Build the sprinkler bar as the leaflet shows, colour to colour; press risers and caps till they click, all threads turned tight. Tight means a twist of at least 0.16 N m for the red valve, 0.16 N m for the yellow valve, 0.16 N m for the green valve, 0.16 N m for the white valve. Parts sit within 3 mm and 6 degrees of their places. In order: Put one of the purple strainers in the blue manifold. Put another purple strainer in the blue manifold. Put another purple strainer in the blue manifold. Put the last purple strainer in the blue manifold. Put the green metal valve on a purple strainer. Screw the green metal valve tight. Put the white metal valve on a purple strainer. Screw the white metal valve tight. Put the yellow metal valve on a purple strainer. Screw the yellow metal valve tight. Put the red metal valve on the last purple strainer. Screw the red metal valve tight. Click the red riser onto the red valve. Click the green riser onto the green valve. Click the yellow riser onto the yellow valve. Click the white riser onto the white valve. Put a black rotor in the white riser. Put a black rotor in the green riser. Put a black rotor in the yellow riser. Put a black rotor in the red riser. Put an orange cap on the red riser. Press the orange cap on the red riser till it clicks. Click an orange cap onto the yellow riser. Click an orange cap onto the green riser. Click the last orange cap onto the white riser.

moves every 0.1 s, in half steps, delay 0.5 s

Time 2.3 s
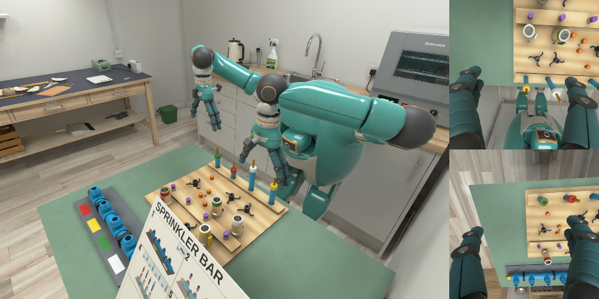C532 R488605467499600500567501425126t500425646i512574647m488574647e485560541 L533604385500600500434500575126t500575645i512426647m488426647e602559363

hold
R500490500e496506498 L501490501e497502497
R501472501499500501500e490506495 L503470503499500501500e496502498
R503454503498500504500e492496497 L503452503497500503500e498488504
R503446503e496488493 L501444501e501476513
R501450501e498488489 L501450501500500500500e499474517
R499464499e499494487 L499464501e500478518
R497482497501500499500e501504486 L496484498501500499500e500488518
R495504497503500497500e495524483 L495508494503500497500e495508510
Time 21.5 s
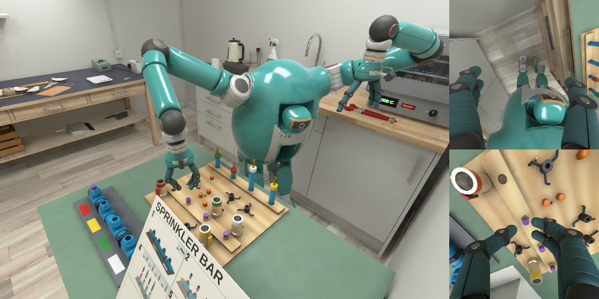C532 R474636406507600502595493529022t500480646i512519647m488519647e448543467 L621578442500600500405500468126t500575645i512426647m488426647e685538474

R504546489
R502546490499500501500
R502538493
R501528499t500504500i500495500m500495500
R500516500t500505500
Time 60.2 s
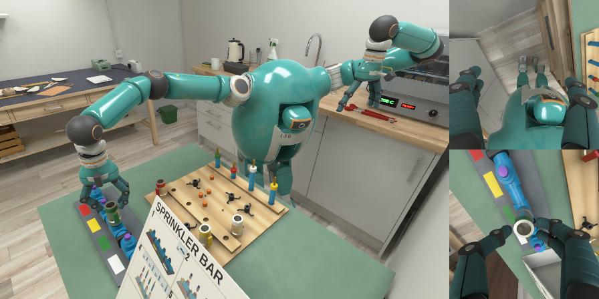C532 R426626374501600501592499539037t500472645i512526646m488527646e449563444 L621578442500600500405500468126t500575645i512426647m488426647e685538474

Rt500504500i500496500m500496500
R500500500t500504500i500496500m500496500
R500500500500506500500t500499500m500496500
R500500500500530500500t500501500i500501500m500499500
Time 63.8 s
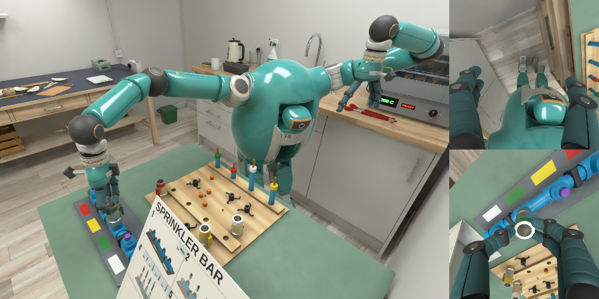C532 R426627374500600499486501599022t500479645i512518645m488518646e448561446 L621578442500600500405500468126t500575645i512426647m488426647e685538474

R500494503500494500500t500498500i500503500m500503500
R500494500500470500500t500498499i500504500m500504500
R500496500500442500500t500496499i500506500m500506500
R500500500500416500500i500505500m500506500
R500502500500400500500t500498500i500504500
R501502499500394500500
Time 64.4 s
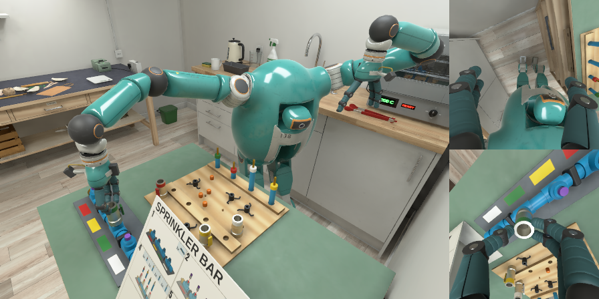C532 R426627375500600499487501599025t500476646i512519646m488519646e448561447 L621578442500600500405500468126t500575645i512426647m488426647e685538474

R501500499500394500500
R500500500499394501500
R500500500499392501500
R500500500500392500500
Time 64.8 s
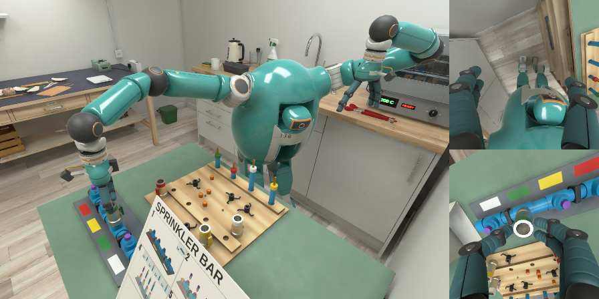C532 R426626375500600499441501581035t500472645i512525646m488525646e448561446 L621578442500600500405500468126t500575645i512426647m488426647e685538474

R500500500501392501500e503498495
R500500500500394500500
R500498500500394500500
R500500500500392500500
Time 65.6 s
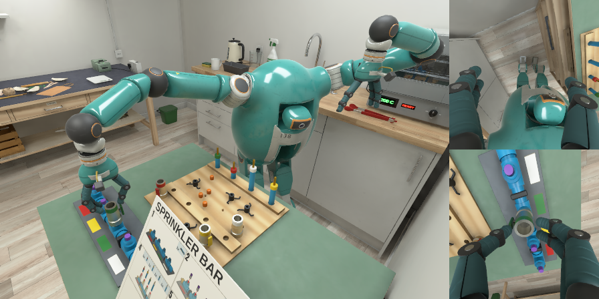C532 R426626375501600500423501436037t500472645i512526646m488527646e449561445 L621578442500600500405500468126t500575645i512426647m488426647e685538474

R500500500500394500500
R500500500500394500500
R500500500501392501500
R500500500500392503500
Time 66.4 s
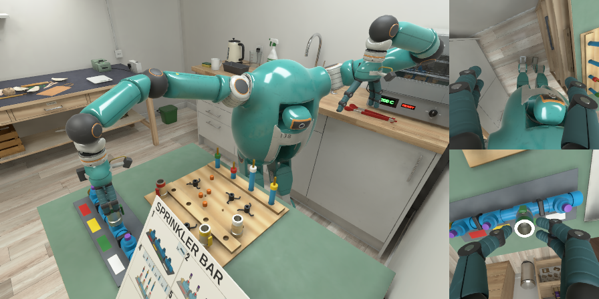C532 R426626375500600501568501427037t500472645i512526646m488527646e449562445 L621578442500600500405500468126t500575645i512426647m488426647e685538474

R500504500500428500500
R500504500500458500500
R500500500500486500500
hold
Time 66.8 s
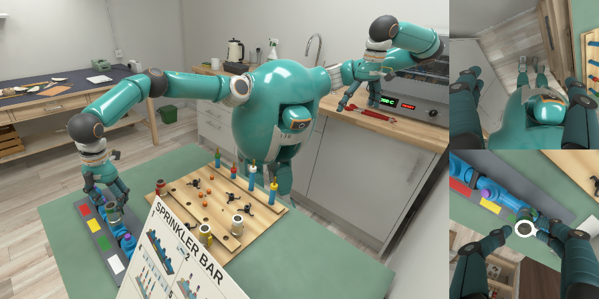C532 R426626375499600500600501499037t500472645i512526646m488527646e448562446 L621578442500600500405500468126t500575645i512426647m488426647e685538474

hold
R500502500t500503500i500497500m500496500
R501504501t500504500
Ri500496500m500496500
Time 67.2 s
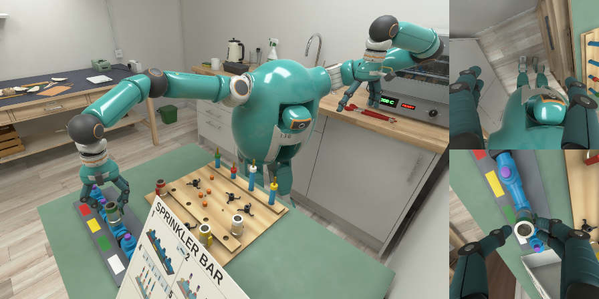C532 R426626375499600500591501542037t500472645i512526646m488527646e448562446 L621578442500600500405500468126t500575645i512426647m488426647e685538474

Rt500504500i500496500m500496500
Rt500499500m500496500
R500500500500506500500i500497500m500496500
R500500500500530500500t500502500i500501500m500499500
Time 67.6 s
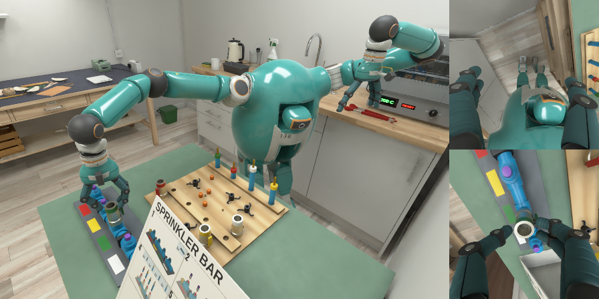C532 R426627375499600500591501542034t500474645i512525646m488525646e448562446 L621578442500600500405500468126t500575645i512426647m488426647e685538474

R500500500500558500500t500511497i500495499m500494498
R500500500500582500500t500517495i500491497m500490496
R500502500500598500500t500511496i500493498m500492497
R500500500500606500500t500512496i500493498m500489496
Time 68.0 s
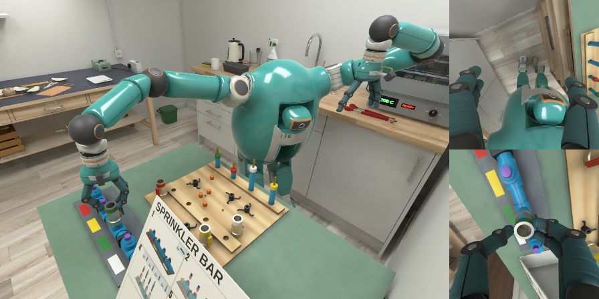C532 R426627375499600500591501540028t500475645i512521646m488520646e448562446 L621578442500600500405500468126t500575645i512426647m488426647e685538474

R500500500499608499500t500513496i500492498m500487496
R500500500499608499500
R499500499500606500500
R499500499501608499500i500491497
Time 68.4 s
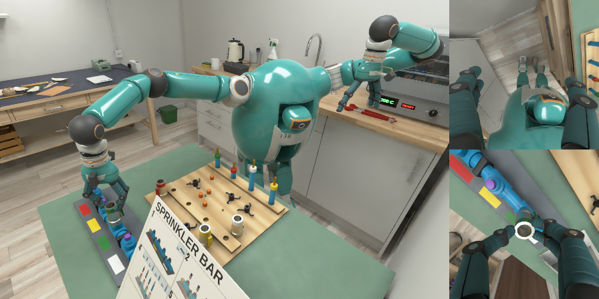C532 R426627375499600500599501484023t500479645i512518645m488520646e448562446 L621578442500600500405500468126t500575645i512426647m488426647e685538474

R499500499500608500500t500514495m500486496
R497500500500608500500t500516494i500489496m500485495
R499500501500608500500t500518493m500484494
R499500501500608500500t500519492i500487495m500483493
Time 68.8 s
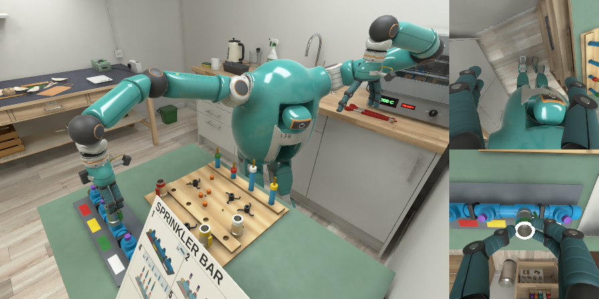C532 R426627375500600500556501417023t500479645i512518646m488520646e448562446 L621578442500600500405500468126t500575645i512426647m488426647e685538474

R497500500500608500500t500519492
R497500503500608500500
R497500503500608500500m500483494
R497500503500606500500
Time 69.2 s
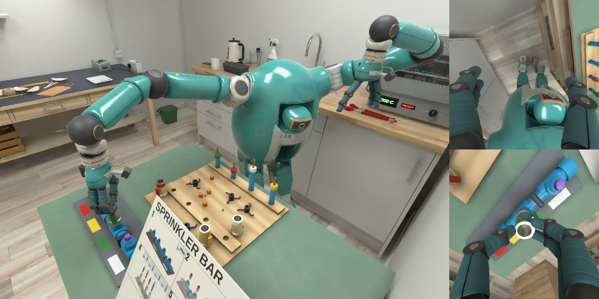C532 R426627375500600501478501402022t500479645i512518645m488520646e448563446 L621578442500600500405500468126t500575645i512426647m488426647e685538474

R497500503500608500500
R498500504501608499500
R498500504501608499500
R498500504500608500500
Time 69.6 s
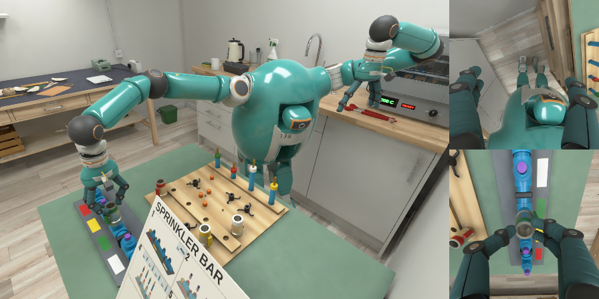C532 R426627374500600500419500441022t500479645i512518645m488519646e448562446 L621578442500600500405500468126t500575645i512426647m488426647e685538474

R498500504500606500500
R500500506500608500500
R501500504501606499500
R501500504501592499500
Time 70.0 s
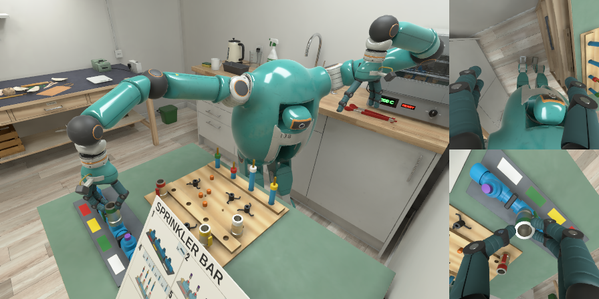C532 R426627374501600500404501528022t500479645i512518645m488519646e448563446 L621578442500600500405500468126t500575645i512426647m488426647e685538474

R501500504500572500500
R501500504500542500500
hold
hold
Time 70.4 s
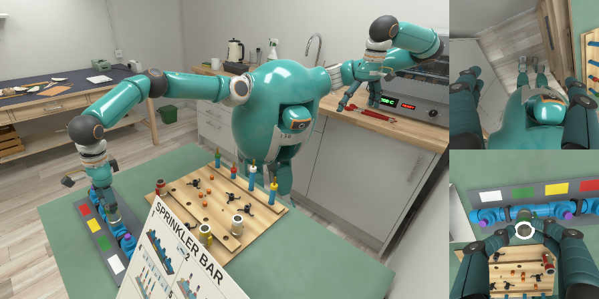C532 R426627374500600499454501589022t500479645i512517645m488519646e448562446 L621578442500600500405500468126t500575645i512426647m488426647e685538474

hold
R503498503t500510496i500494498m500492497
R503496503t500501500i500499500m500499500
R501494501t500499500i500502500m500502500
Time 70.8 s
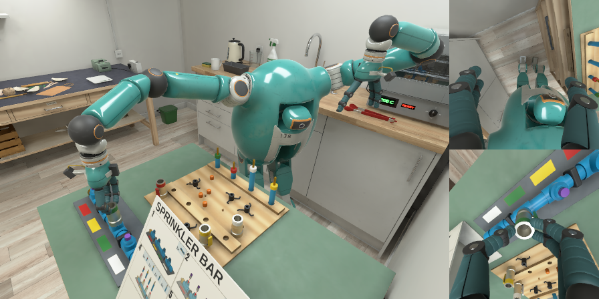C532 R426627374500600499487501599022t500479645i512517645m488519646e448562447 L621578442500600500405500468126t500575645i512426647m488426647e685538474

R501494501500494500500t500498500i500503500m500503500
R501496501500468500500t500498500i500504500m500504500
R501498501500438500500t500496499i500506500m500505500
R501500499500412500500t500496500i500506501m500505500
R501500499500396500500i500505501
R500500500500390500500t500499500
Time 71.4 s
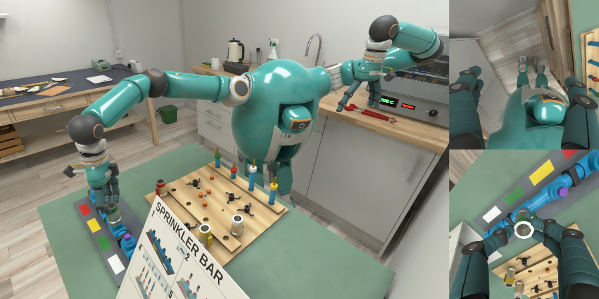C532 R426627375500600499487501599026t500476646i512518645m488520646e448562447 L621578442500600500405500468126t500575645i512426647m488426647e685538474

R500500500500388500500
R500500500500386500500t500501500i500501500
R499500501500388500500
R500500500499388501500
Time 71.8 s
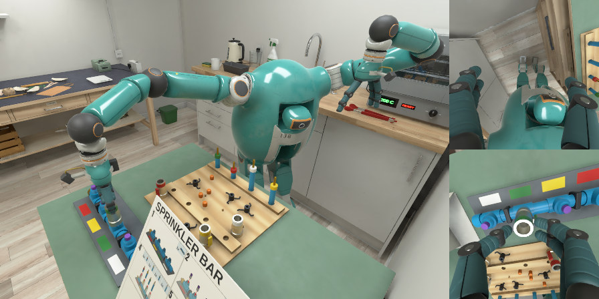C532 R426626375500600499431501572037t500471645i512525646m488526646e448562447 L621578442500600500405500468126t500575645i512426647m488426647e685538474

R500500500499386501500
R500500500501388501500
R500500500501388501500
R500500500500388500500
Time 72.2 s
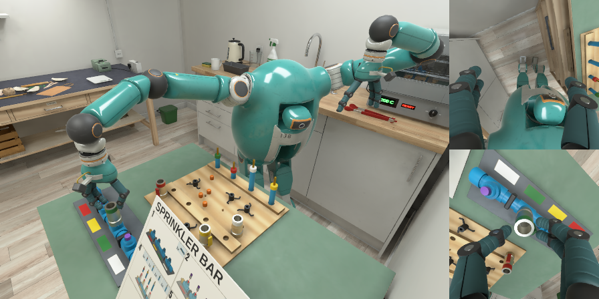C532 R426626375501600500400501496037t500472645i512526646m488527646e448563446 L621578442500600500405500468126t500575645i512426647m488426647e685538474

R500500500500386500500
R500500500500386500500
R500500500500388500500
R500500500500388500500
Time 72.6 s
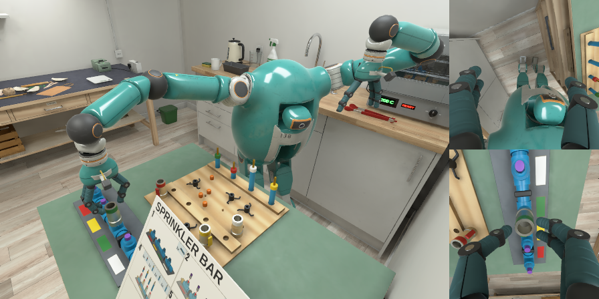C532 R426626375500600501438501421037t500472645i512527646m488527646e448563446 L621578442500600500405500468126t500575645i512426647m488426647e685538474

R500500500500386500500
R500502500500386500500
R500500500500386500500
R501500499499388501500e500492500
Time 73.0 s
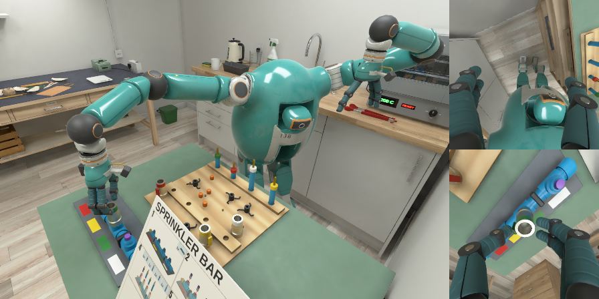C532 R426626375500600501519501402037t500472645i512527646m488527646e448564446 L621578442500600500405500468126t500575645i512426647m488426647e685538474

R500500500499390501500
R500500500500404500500
R500504500501424501500
R500504500500456500500
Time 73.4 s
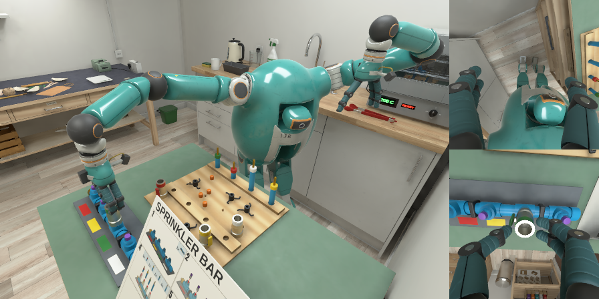C532 R426626375500600501587500450037t500472645i512527646m488527646e448564446 L621578442500600500405500468126t500575645i512426647m488426647e685538474

R500500500500484500500
hold
R500500500
hold
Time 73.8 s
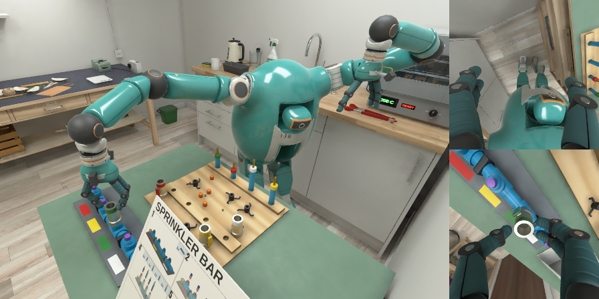C532 R426627375499600500598501519037t500472645i512527646m488527646e448563446 L621578442500600500405500468126t500575645i512426647m488426647e685538474

R500502500
R500504500t500504500i500496500m500497500
R500504500m500496500
Rt500504500i500495500m500496500
Rt500504500i500496500m500496500
Rt500504500i500496500m500496500
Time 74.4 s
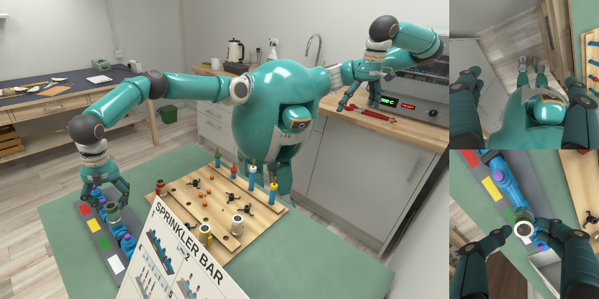C532 R426627375499600500596501526037t500472645i512527646m488527646e448563446 L621578442500600500405500468126t500575645i512426647m488426647e685538474

Rt500499500i500496500m500496500
Rt500499500i500496500m500496500
Ri500496500m500501500
Ri500495500
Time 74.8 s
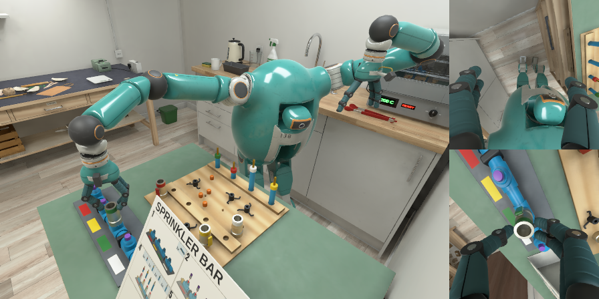C532 R426627375499600500597501526029t500476645i512522646m488523646e448563446 L621578442500600500405500468126t500575645i512426647m488426647e685538474

Rt500508498i500496499m500495499
Rt500519493i500487495m500485495
Rt500519492i500487494
R500500500499506501500t500520492i500485494m500485495
R500500500499532501500t500523490i500482492m500483493
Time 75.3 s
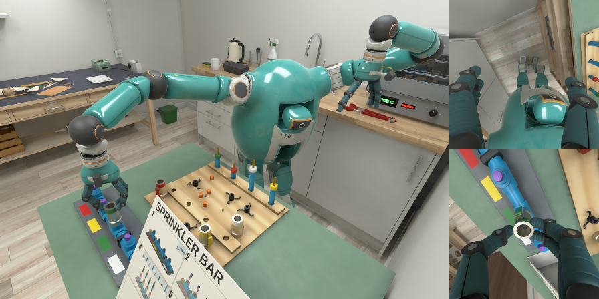C532 R426627375499600500597500526026t500476646i512517647m488521646e448563446 L621578442500600500405500468126t500575645i512426647m488426647e685538474

R500500500499560499500t500524489i500481492m500481493
R500500500499586499500t500525489i500480492
R500498500500604500500
R500498500501612499500
R500500500500614500500
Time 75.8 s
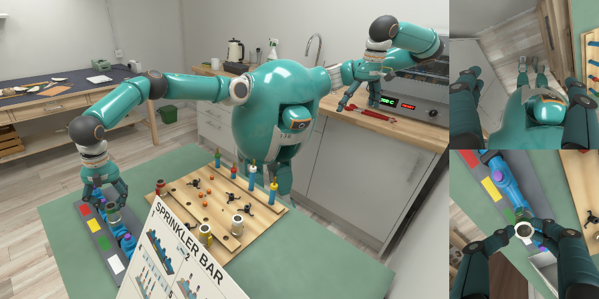C532 R426627375499600500598501521021t500479645i512516646m488518646e448563447 L621578442500600500405500468126t500575645i512426647m488426647e685538474

R500500500500612500500
R499500501500612500500
R499500501500614500500
R499500501500612500500t500526488i500478490m500479491
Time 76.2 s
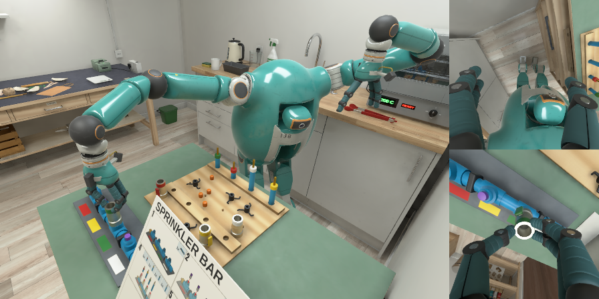C532 R426627375499600500594501465021t500479645i512516646m488518646e448563447 L621578442500600500405500468126t500575645i512426647m488426647e685538474

R499500501501612499500t500529486i500476489m500476490
R499500501501612499500t500532483i500473487m500473488
R499500501500614500500t500533482i500472486m500472487
R499498501500614500500e501494501
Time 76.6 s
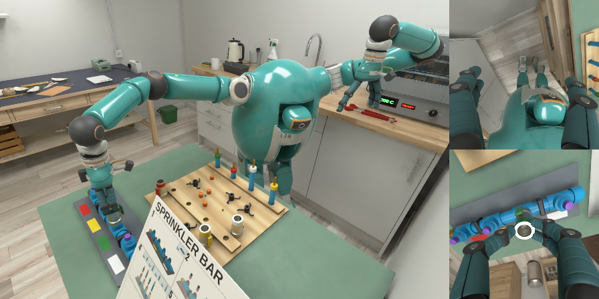C532 R426627375500600500534500406021t500480645i512517646m488518646e448564446 L621578442500600500405500468126t500575645i512426647m488426647e685538474

R497498503500614500500
R497500503501612499500
R498498504501612499500
R498498504500614500500
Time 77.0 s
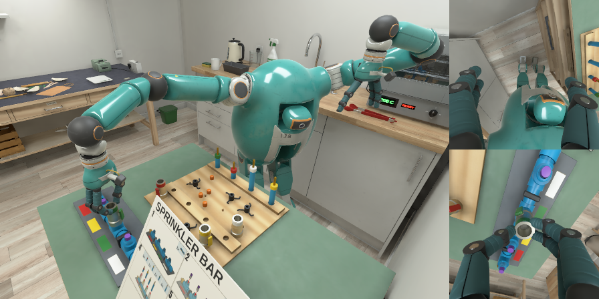C532 R426628374500600501443501418020t500480644i512516646m488518646e448564446 L621578442500600500405500468126t500575645i512426647m488426647e685538474

R500500503500612500500
R500498503500614500500
R500498503500614497500
R500498503500610497500
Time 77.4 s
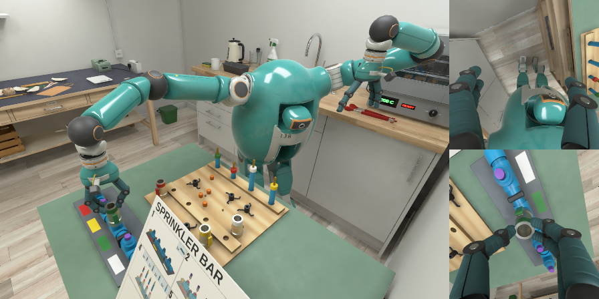C532 R426628374501600500401501490020t500480645i512516646m488517646e448564446 L621578442500600500405500468126t500575645i512426647m488426647e685538474

R500498503500596500500
R501498504500578500500
R501498504500546500500
hold
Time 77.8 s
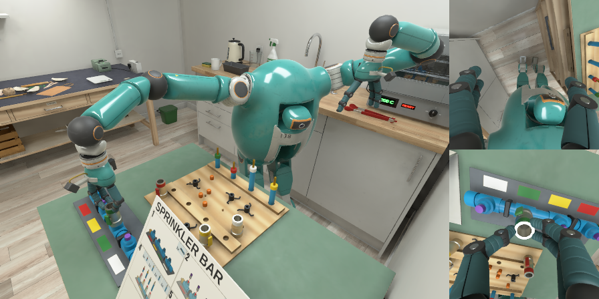C532 R426628374500600500427500569020t500480645i512516646m488517646e448563446 L621578442500600500405500468126t500575645i512426647m488426647e685538474

Rt500534481i500477488
hold
Rt500527487i500483492m500478491
R507496502t500510497i500494498m500492498
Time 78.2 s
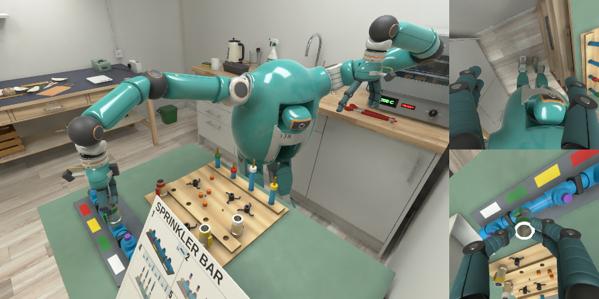C532 R425628374500600499483501598020t500479645i512514646m488518646e448563446 L621578442500600500405500468126t500575645i512426647m488426647e685538474

R507494502t500499500i500501500m500501500
R507494502t500498500i500502500m500502500
R507492502499496499500t500498500i500503500m500503500
R506494500499478499500t500497500i500504500m500504500
R503496500500454500500t500495500i500511500m500506500
R503500500500434500500t500495500i500512500
